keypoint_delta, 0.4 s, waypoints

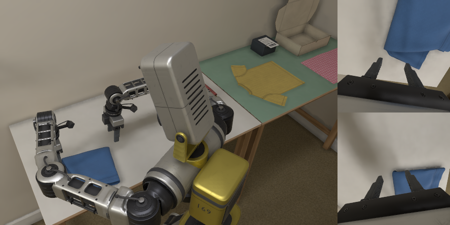R -201 1011 963, -8 100 -5, 49 -1 -87, 60. L -414 1026 840, -1 100 0, 48 0 -87, 61. Base. Camera 1100, 3 67 74, 100 -4 0

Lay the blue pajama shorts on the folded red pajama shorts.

R478520462503500499487500501 L518512510512498510526499507 B500500500
